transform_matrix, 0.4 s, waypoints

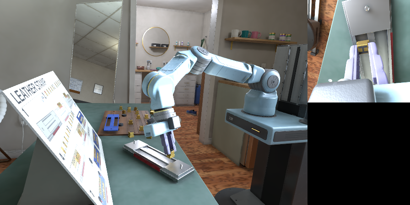R 650 311 53, -18 30 -94, 87 50 0, 15. Base. Camera 843 825 312, -24 -95 -21, -97 24 4
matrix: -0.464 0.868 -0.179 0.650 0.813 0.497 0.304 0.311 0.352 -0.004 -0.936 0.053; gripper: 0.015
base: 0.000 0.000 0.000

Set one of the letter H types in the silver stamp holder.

matrix: -0.464 0.868 -0.179 0.647 0.813 0.497 0.304 0.315 0.353 -0.005 -0.936 0.040; gripper: 0.000
